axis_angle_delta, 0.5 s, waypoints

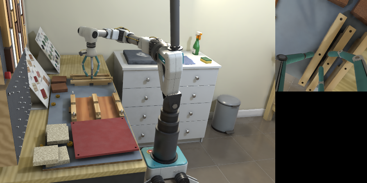R 483 -311 79, 0 0 -100, 0 -100 0, 46, tips 0 -29 199, 25 15 200, -26 15 200. Base. Camera 632 1401 784, -25 -87 -43, -97 24 7

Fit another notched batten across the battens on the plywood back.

position: 0.0 -0.1 -3.4; rotation: -0.39 -0.52 0.76 0.3; gripper: 4.6; thumb: 0.0 0.0 0.0; index: 0.0 0.0 0.0; middle: 0.0 0.0 0.0
base: 0.0 0.0 0.0
